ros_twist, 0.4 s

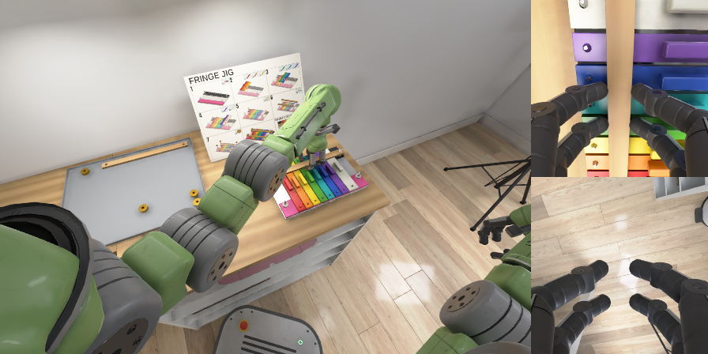R 423 -485 117, 0 0 -100, 91 42 0, 18, tips 18 -17 147, 18 17 146, -18 17 146, -18 -17 146. L 650 -10 42, 0 -1 -100, -81 -59 0, 20, tips 18 17 147, 18 -18 147, -18 -18 147, -18 18 147. Base. Camera 106 15 659, 58 14 -81, 24 -97 0

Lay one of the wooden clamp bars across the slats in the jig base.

right_twist: {linear: {x: 0.000, y: 0.000, z: 0.000}, angular: {x: 0.00, y: 0.00, z: 0.00}}
right_gripper: {position: 0.018}
right_thumb: {thumb_x: 0.000, thumb_y: 0.000, thumb_z: 0.000}
right_index: {index_x: 0.000, index_y: 0.000, index_z: 0.000}
right_middle: {middle_x: 0.000, middle_y: 0.000, middle_z: 0.000}
right_ring: {ring_x: 0.000, ring_y: 0.000, ring_z: 0.000}
left_twist: {linear: {x: -0.001, y: 0.002, z: 0.052}, angular: {x: 0.00, y: 0.00, z: 0.00}}
left_gripper: {position: 0.027}
left_thumb: {thumb_x: 0.000, thumb_y: 0.013, thumb_z: 0.001}
left_index: {index_x: 0.000, index_y: -0.008, index_z: 0.001}
left_middle: {middle_x: 0.000, middle_y: -0.007, middle_z: 0.001}
left_ring: {ring_x: 0.000, ring_y: 0.010, ring_z: 0.001}
cmd_vel: {linear: {x: 0.000, y: 0.000}, angular: {z: 0.000}}
